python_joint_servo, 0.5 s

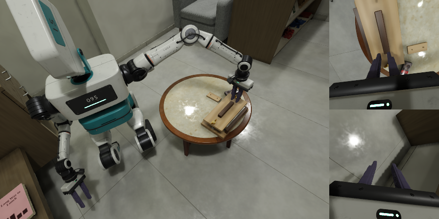R joints -35 6 12 119 18 -51 110, 333 -323 322, 57 0 -82, 71 -49 50, 50. L joints -11 111 -36 65 134 -63 64, 276 724 550, 0 -1 -100, -96 -27 1, 20. Torso joints 15. Base. Camera 785 149 1364, -62 16 -77, 41 90 -14
right.servo_j([-0.607, 0.112, 0.213, 2.079, 0.308, -0.893, 1.919])
right.gripper.move(0.050)
left.servo_j([-0.185, 1.942, -0.624, 1.126, 2.346, -1.098, 1.113])
left.gripper.move(0.020)
torso.move(0.015)
base.move(0.000, 0.000, 0.000)

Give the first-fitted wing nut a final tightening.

right.servo_j([-0.608, 0.111, 0.213, 2.082, 0.307, -0.895, 1.920])
left.servo_j([-0.253, 1.922, -0.638, 0.992, 2.440, -1.115, 1.835])
